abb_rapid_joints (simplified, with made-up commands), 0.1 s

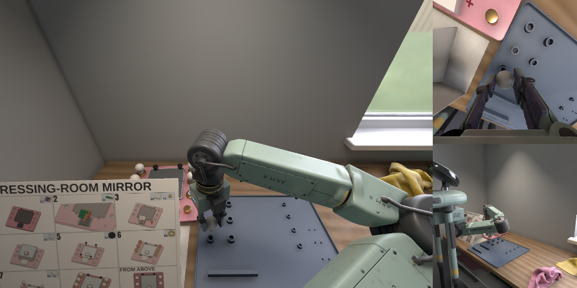R joints 68 99 -69 138 -68 97 42, 523 14 97, 0 0 -100, 52 -86 0, 34. Torso joints 601. Base. Camera 244 0 548, 83 0 -56, 0 -100 0
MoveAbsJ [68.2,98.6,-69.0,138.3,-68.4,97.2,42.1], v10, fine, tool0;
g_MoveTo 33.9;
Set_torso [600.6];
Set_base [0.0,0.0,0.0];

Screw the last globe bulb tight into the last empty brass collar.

MoveAbsJ [68.1,99.8,-67.8,135.4,-67.2,98.2,16.3], v150, fine, tool0;
g_MoveTo 28.4;
Set_base [-0.2,0.2,0.0];
